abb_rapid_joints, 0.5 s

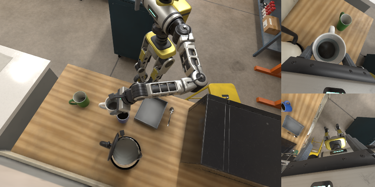R joints 155 5 -102 77 -26 101 -108, 277 34 487, 0 0 -100, 0 -100 0, 110. L joints 85 72 -78 87 -84 64 -14, 548 388 217, 51 -27 -82, -47 -88 0, 78. Torso joints 482. Camera 598 642 912, -27 -33 -90, -88 47 9
T_ROB_R: MoveAbsJ [154.9,5.1,-101.9,77.4,-26.0,100.7,-108.4], vmax, fine, tool0;
T_ROB_R: g_MoveTo 110.0;
T_ROB_L: MoveAbsJ [85.1,71.7,-77.5,87.2,-84.0,63.8,-14.2], vmax, fine, tool0;
T_ROB_L: g_MoveTo 77.5;
Set_torso [482.3];

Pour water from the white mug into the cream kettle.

T_ROB_R: MoveAbsJ [154.9,5.2,-101.9,77.5,-26.0,100.6,-108.4], vmax, fine, tool0;
T_ROB_L: MoveAbsJ [86.1,85.4,-73.8,89.9,-81.2,68.6,-15.7], vmax, fine, tool0;
T_ROB_L: g_MoveTo 67.0;
